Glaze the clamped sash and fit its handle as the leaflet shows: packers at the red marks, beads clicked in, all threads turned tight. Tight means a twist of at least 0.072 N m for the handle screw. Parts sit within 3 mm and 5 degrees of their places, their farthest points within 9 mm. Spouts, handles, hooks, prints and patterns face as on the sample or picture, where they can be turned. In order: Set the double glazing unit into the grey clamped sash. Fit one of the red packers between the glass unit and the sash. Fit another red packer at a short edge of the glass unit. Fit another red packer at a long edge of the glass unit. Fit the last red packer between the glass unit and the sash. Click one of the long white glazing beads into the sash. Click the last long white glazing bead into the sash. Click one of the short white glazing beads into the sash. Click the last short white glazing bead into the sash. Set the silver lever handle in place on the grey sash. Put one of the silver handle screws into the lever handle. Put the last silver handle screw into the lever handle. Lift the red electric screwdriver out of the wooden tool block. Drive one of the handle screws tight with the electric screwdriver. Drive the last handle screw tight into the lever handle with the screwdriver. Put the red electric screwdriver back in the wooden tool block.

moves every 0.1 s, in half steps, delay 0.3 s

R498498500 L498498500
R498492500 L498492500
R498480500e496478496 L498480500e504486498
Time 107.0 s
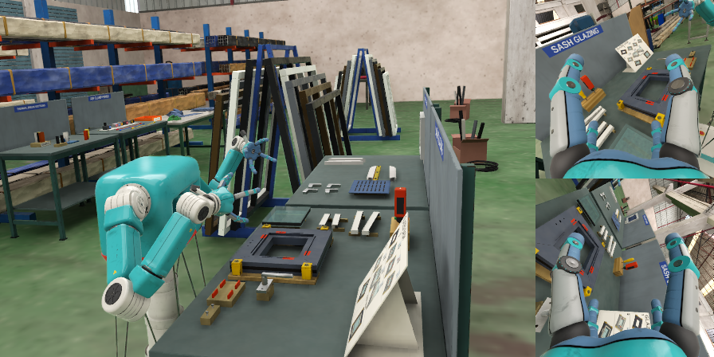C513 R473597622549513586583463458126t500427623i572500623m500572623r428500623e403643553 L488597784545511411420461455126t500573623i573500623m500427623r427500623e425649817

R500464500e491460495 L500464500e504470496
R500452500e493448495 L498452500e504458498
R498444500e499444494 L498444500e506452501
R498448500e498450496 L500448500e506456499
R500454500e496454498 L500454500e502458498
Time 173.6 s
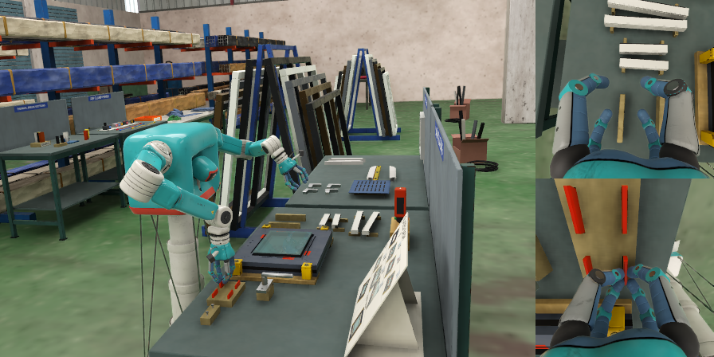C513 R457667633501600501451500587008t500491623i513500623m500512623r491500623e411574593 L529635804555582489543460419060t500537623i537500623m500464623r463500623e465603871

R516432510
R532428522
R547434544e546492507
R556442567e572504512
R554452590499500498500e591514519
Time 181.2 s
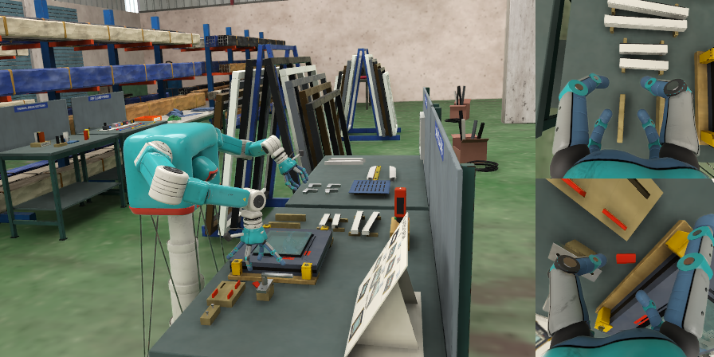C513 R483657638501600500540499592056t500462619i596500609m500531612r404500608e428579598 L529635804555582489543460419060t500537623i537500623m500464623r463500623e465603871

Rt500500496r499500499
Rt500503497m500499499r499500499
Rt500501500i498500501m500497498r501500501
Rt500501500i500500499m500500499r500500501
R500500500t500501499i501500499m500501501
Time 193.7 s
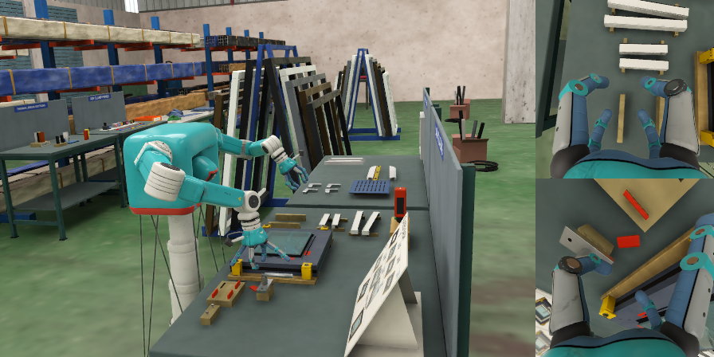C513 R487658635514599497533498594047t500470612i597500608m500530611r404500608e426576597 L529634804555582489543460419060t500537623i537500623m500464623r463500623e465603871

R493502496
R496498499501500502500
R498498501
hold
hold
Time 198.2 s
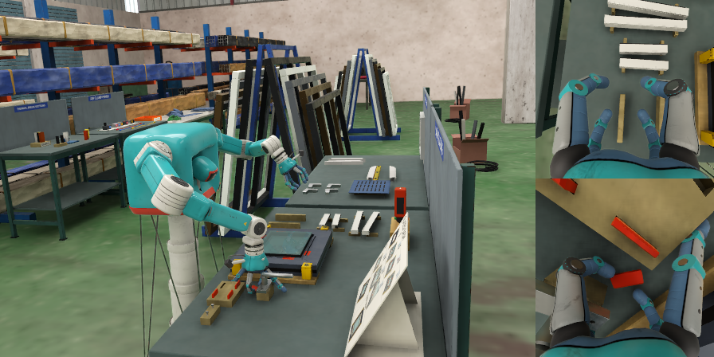C513 R484676632501600500541499591037t500475611i592500612m500525611r403500608e430587599 L529635804555582489543460419060t500537623i537500623m500464623r463500623e465603871

Rr499500499
Rt500503500m500495500
Rt500503500m500495500
Rm500495500
Rt500503500m500495500
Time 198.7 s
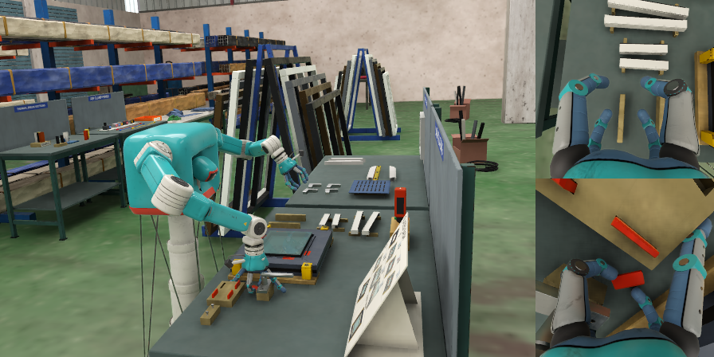C513 R484676632501600500541499591029t500479611i593500611m500521611r405500610e430587599 L529635804555582489543460419060t500537623i537500623m500464623r463500623e465603871

Rt500504500m500495500
Rt500500499m500498499
R500500500t500502498i501500499m500496497r501500501
Ri499500501m500495496r504500503
Rt500503499i498500502m500496498r504500504
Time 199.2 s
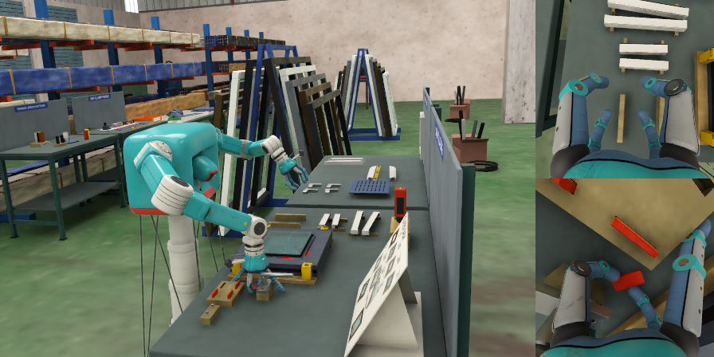C513 R484676632501600500541499591020t500482611i593500612m500516611r405500610e430587599 L529635804555582489543460419060t500537623i537500623m500464623r463500623e465603871

hold
Ri497500502r505500504
Rt500503498i496500503m500496498
Rt500504498i496500503m500495498r504500503
Ri495500504r504500503
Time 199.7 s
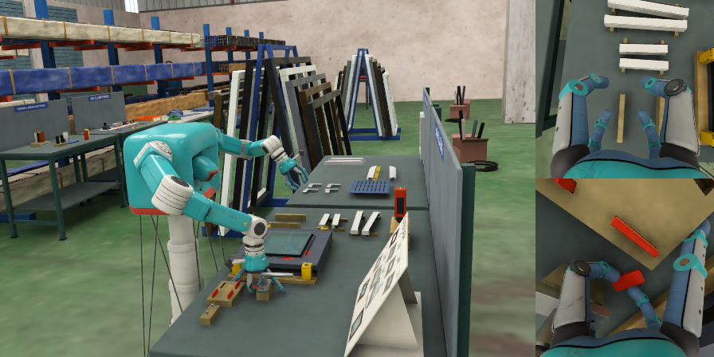C513 R484677632501600501541499591019t500482611i592500612m500515611r407500612e430587599 L529635804555582489543460419060t500537623i537500623m500464623r463500623e465603871

Rr504500503
R498498499m500494497
R496494499
R498490499
R498486501
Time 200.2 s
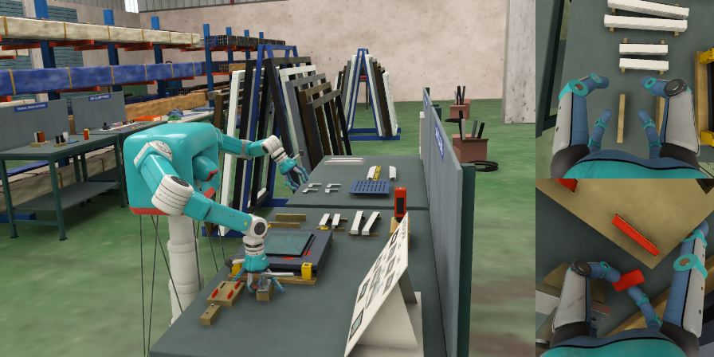C513 R484676632501600500541499591018t500483611i591500613m500515611r409500613e430587599 L529635804555582489543460419060t500537623i537500623m500464623r463500623e465603871

R498482501t500503499i499500500m500496498
R500480500i501500499r498500499
R500478500i503500498r497500498
R500480500r496500497
R500482500
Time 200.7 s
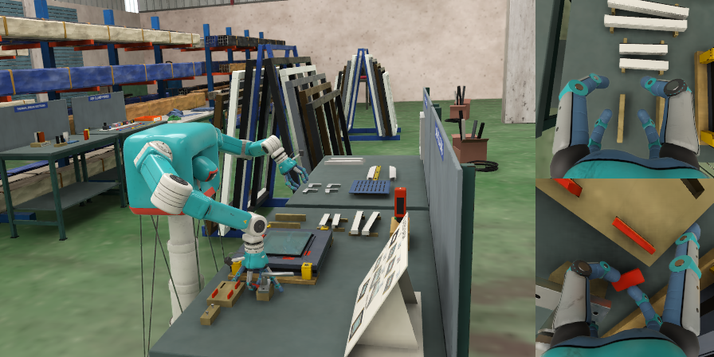C513 R483674632500600501541499591018t500483611i587500616m500515611r414500617e429585599 L529635804555582489543460419060t500537623i537500623m500464623r463500623e465603871

R500486500i503500497
R498490501
R498494501
hold
R500496500
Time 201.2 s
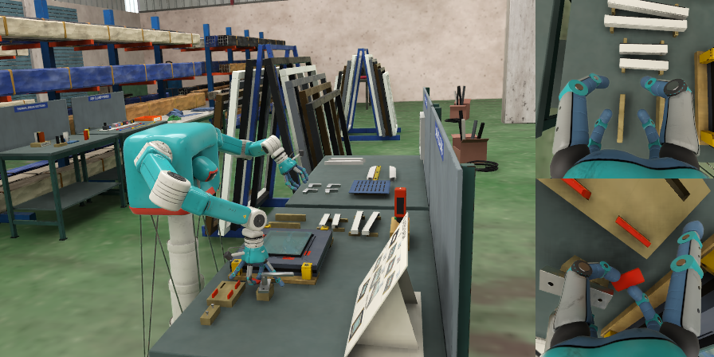C513 R484670632501600501541499591018t500483611i589500615m500515611r411500615e428583598 L529634804555582489543460419060t500537623i537500623m500464623r463500623e465603871

hold
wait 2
R498492501
R498484501
R500472500
R500462500
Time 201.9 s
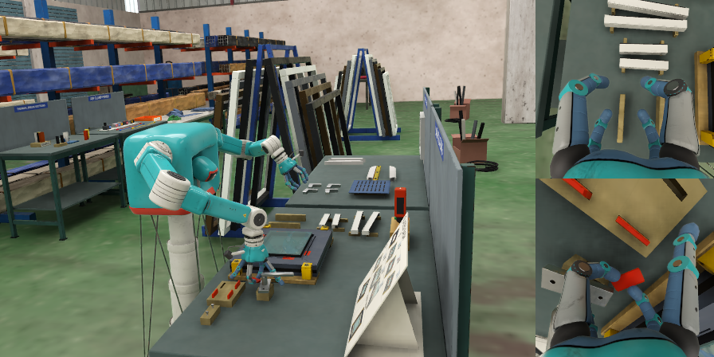C513 R484669632501600501541499591018t500483611i586500616m500515611r412500615e428583598 L529635804555582489543460419060t500537623i537500623m500464623r463500623e465603871

R499452502
R499450504500498500500
R500454515500488500500
R502464527500478500500
R504476541500468500500
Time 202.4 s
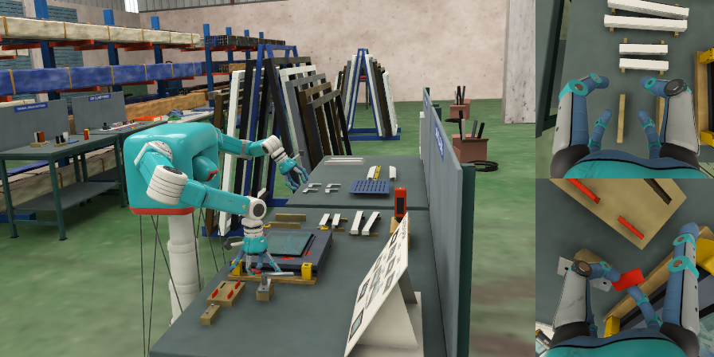C513 R484660632501600500541499591018t500483611i586500617m500515611r412500615e427579597 L530635804555582489543460419060t500537623i537500623m500464623r463500623e465603871

R505484553500460500500
R506490561500452500500
R504492561500450500500
R504498555502456499500t500503498m500497499r498500498e537504518
R504502547502464499500e532508517
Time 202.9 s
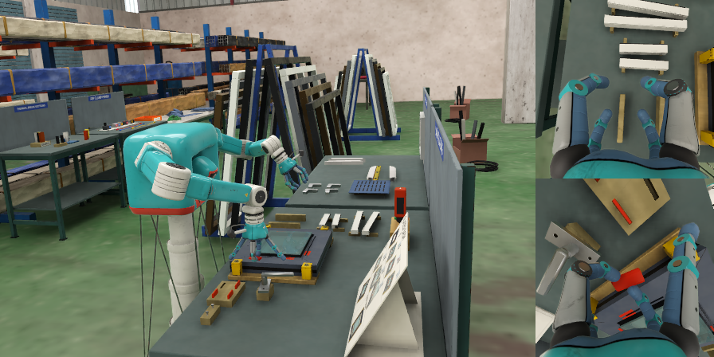C513 R485653642501600500515500599018t500483611i586500617m500515611r412500615e430576598 L529635804555582489543460419060t500537623i537500623m500464623r463500623e465603871

R502510533500474500500e522512512
R500518521500484500500
R498520509
R499520502500498500500
R498514501
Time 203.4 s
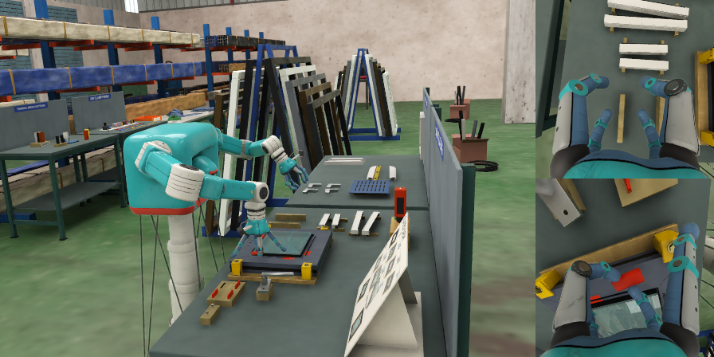C513 R486655654501600501481499598019t500483611i586500617m500515612r413500616e439579602 L529635804555582489543460419060t500537623i537500623m500464623r463500623e465603871

R500508500
hold
R498500499
hold
hold
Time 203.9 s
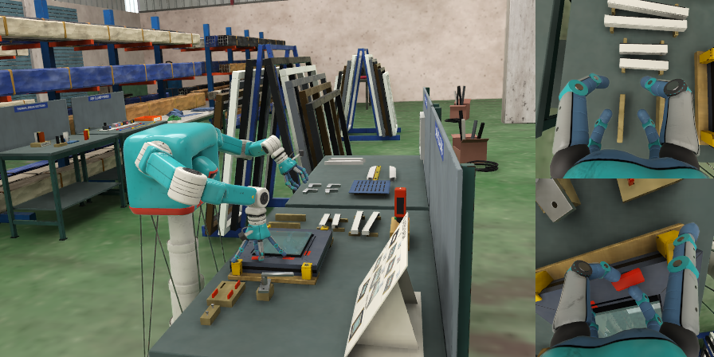C513 R486659655501600501479499598019t500483611i586500617m500515612r413500616e440582604 L529635804555582489543460419060t500537623i537500623m500464623r463500623e465603871

hold
R500498500501498496500
R498502501502494491500
R498506499502494487500
R498508499503494489500
R498506501502496493500
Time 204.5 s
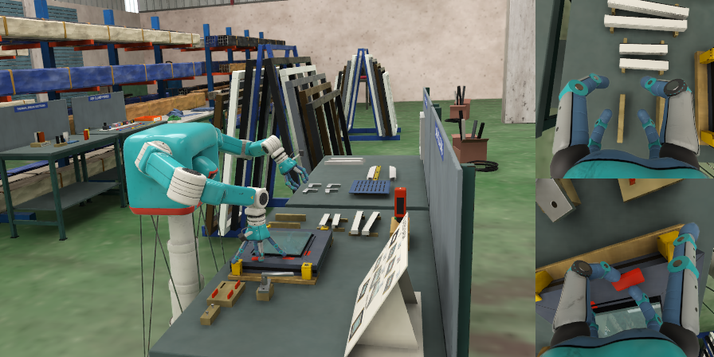C513 R486660655503600501478499598019t500483611i586500617m500516612r413500616e440582603 L530635804555582489543460419060t500537623i537500623m500464623r463500623e465603871

R498504501m500496497
R498504501
hold
hold
hold
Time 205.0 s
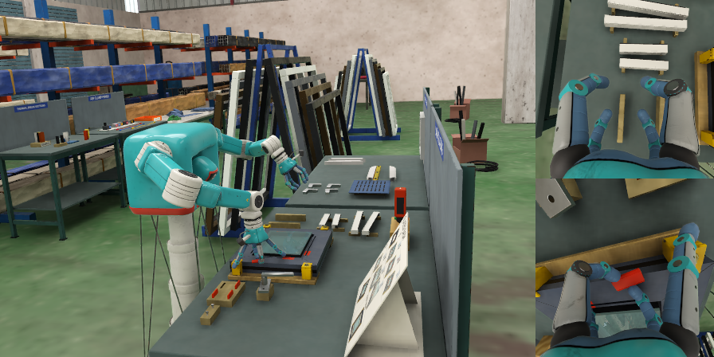C513 R486662655509600503474499597019t500483611i586500617m500515612r413500616e437583602 L530635804555582489543460419060t500537623i537500623m500464623r463500623e465603871

Rt500501499i502500498m500498499r498500498
Rt500499500i501500500m500500501r499500500
Rt500498500m500502500
Rt500497500m500503500
Rt500496500m500504500
Rt500493500i503500498m500509500r497500498
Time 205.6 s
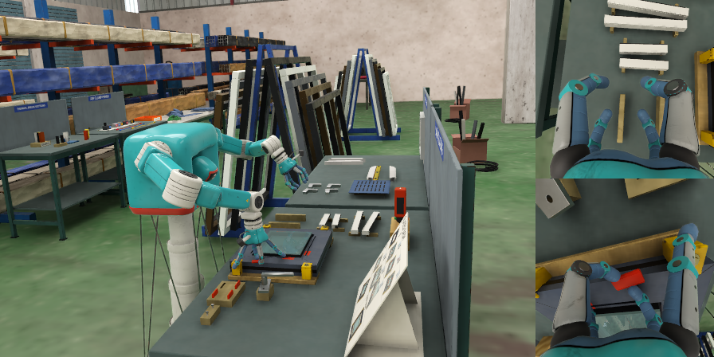C513 R486662655509600503475499597019t500483611i586500617m500515612r414500617e437583602 L529635804555582489543460419060t500537623i537500623m500464623r463500623e465603871

Rt500493500i506500495m500509500r494500496
Ri507500494r493500494
Ri504500496r495500496
Ri506500494
Ri505500495
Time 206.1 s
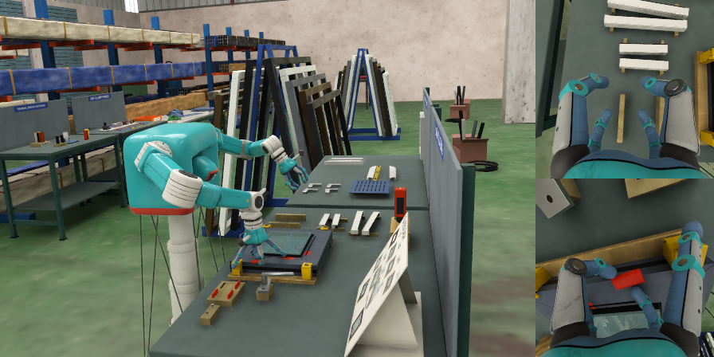C513 R486662655509600503475499597034t500475611i589500614m500523612r411500614e437583602 L529635804555582489543460419060t500537623i537500623m500464623r463500623e465603871

Rr497500497
Ri505500496r497500497
hold
Rr498500498
hold
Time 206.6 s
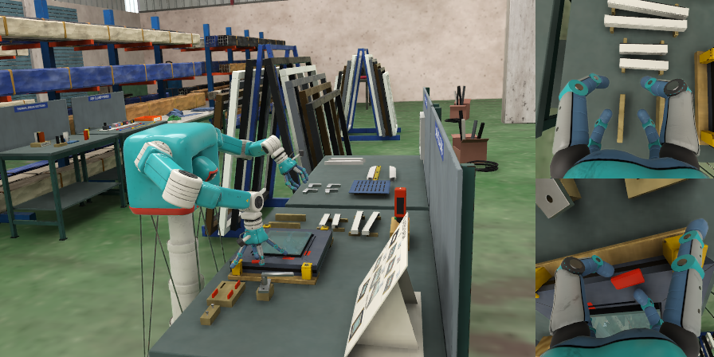C513 R486662655509600503475499597040t500473611i591500613m500527612r406500611e437583602 L529635804555582489543460419060t500537623i537500623m500464623r463500623e465603871

hold
R500496500r498500498
R500492500
R498490501r498500498
R498488501r496500496
R498486501
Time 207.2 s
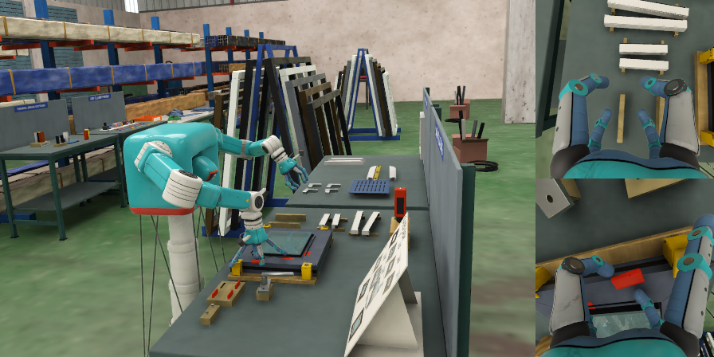C513 R486662655509600503475499597040t500473611i596500609m500527612r408500612e437583602 L529635804555582489543460419060t500537623i537500623m500464623r463500623e465603871

R498488501
R498492501
R500494500
hold
hold
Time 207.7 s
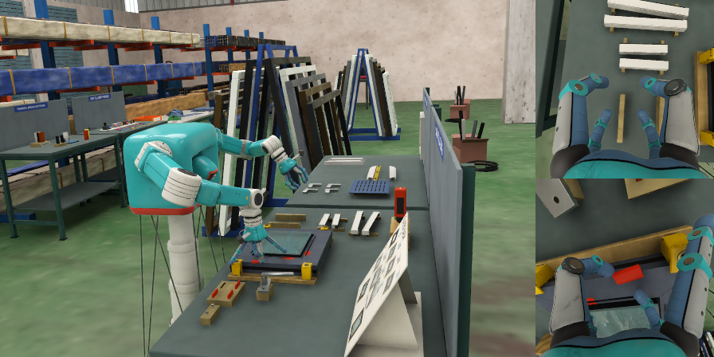C513 R486660655509600503475499597040t500473611i596500609m500527612r408500612e436582602 L529635804555582489543460419060t500537623i537500623m500464623r463500623e465603871

R498496501
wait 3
R498492501
R498484501
R500474500502504499500
R498466499502512501500
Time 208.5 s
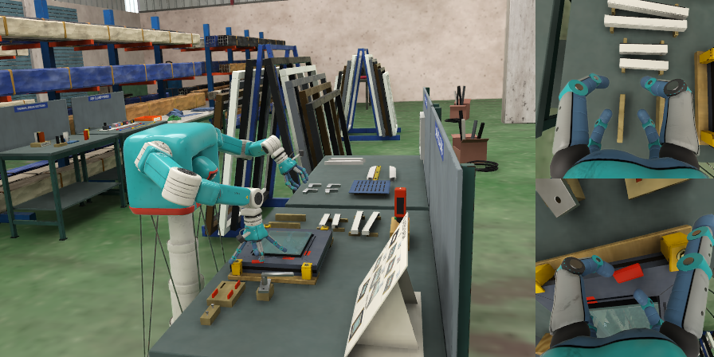C513 R486659655509600503475499597040t500473611i596500609m500527612r408500612e436581601 L529635804555582489543460419060t500537623i537500623m500464623r463500623e465603871

R497460497506526505500
R496458495510540505500
R493462492515558508500
R491468490517568509500
R491472492517566509500
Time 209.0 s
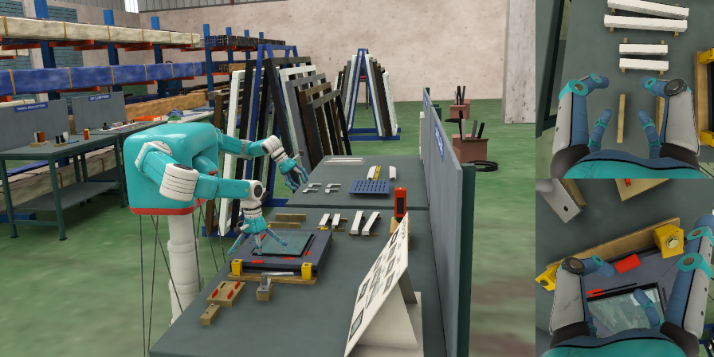C513 R486651654508600505488496599040t500473611i596500609m500527612r408500612e435578600 L529635804555582489543460419060t500537623i537500623m500464623r463500623e465603871

R494476493515558508500
R496482495511542507500e486486494
R497488497506526505500
R498494499502512501500
hold
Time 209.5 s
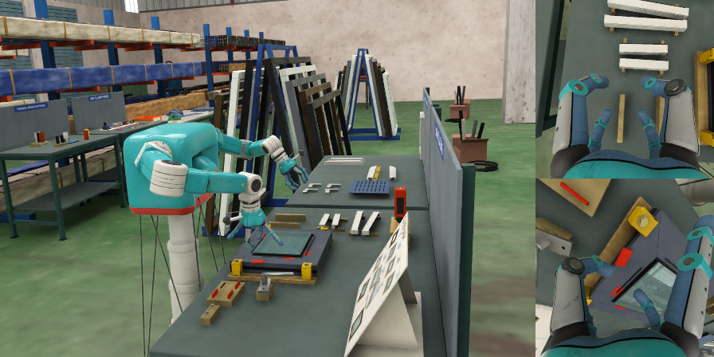C513 R484644652506599516543483589040t500473611i596500609m500527612r408500612e429574598 L529634804555582489543460419060t500537623i537500623m500464623r463500623e465603871

R498498501500500500500
hold
Rr497500497
Rt500495505i497500503m500506505r499500500
Rt500483511i490500508m500520512r507500505
Rt500466513i482500512m500532513r515500509
Rt500464508i480500512m500536507r518500510
Rt500472502m500529501r514500507
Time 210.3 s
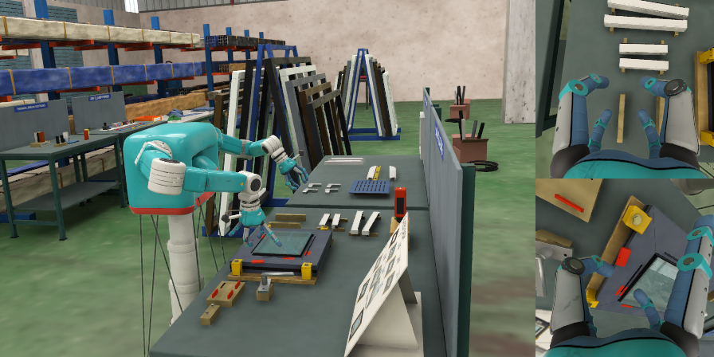C513 R484643652506598517550482585040t500473611i596500609m500527612r408500612e428573597 L529635804555582489543460419060t500537623i537500623m500464623r463500623e465603871

Rt500484498i491500504m500518498
hold
hold
R498498499502504499500t500503499i495500500m500496499r505500500
R498496499506508500500t500512500i488500500m500489500r513500500
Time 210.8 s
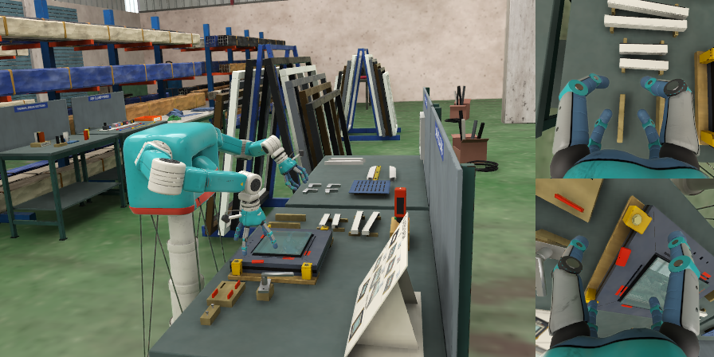C513 R484643652506598517550482585125t500431624i574500623m500570624r426500623e428573597 L529635804555582489543460419060t500537623i537500623m500464623r463500623e465603871

R499496498511516501500t500512500m500489500
R499496496515522502500t500510500i490500500m500489500r511500500
R499498496521528502500t500507500i490500500m500489500r511500500
R496498495524530503500t500505500i489500500m500489500r512500500
R496496495524532503500t500505500i489500500m500489500r512500500
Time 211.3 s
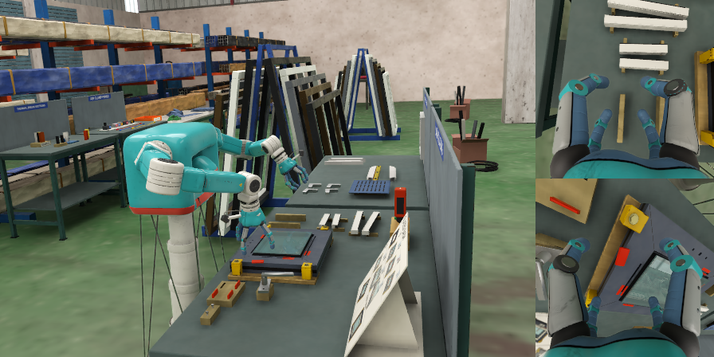C513 R484643652506598521555479581112t500437623i563500624m500563624r437500623e426573597 L529635804555582489543460419060t500537623i537500623m500464623r463500623e465603871

R497496497525530505500t500505500i489500500m500489500r512500500
R497500497527528507500t500507500i489500500m500489500r512500500
R499502496529524506500t500508500i489500500m500488500r512500500
R498504494530518502500t500508500i488500500m500488500r512500500
R496508493533512498500t500508500i488500500m500488500r512500500
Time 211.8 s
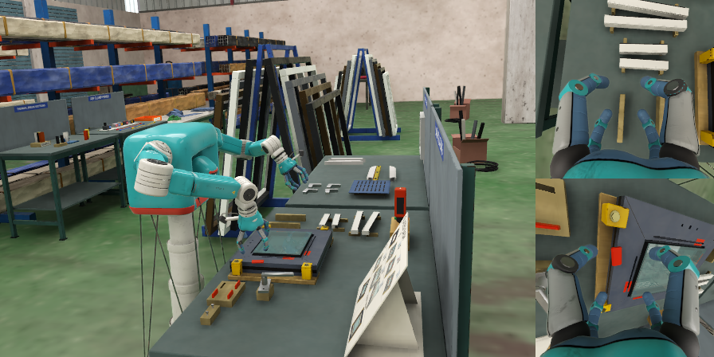C513 R483643651511592537574468559090t500446624i550500624m500550623r451500623e418572595 L529634804555582489543460419060t500537623i537500623m500464623r463500623e465603871

R496514493534506494500t500509500i487500500m500487500r512500500
R496516493534502490500t500512500i487500500m500487500r512500500
R496516493536500489500t500512500i494500500m500494500r506500500
R496516493538500488500t500513499i493500499m500494499r505500499
R498518492536500489500t500510499i498500499m500498499r501500499
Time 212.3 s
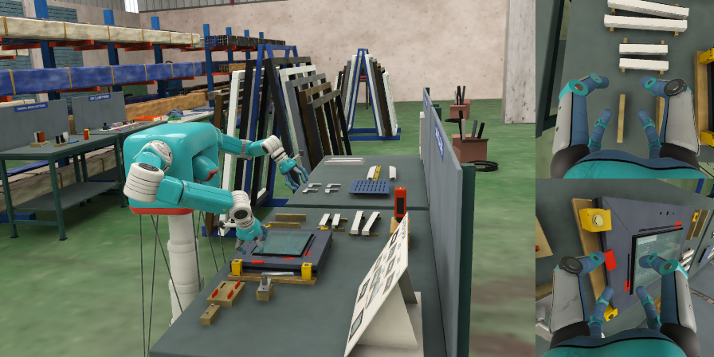C513 R483644650517579559583457535063t500457624i534500624m500533624r468500623e411576593 L529635804555582488543460419060t500537623i537500623m500464623r463500623e465603871

R498518494533498490500t500503499i491500498m500491498r508500498
R497516497527498492500t500502500i498500500m500498500r501500500
R497514497521500494500t500501500i498500500m500498500r501500500
R497510497511500497500t500506499i495500498m500495498r504500498e494536508
R498510501506500498500t500502500i501500500m500501500r499500500e492526507
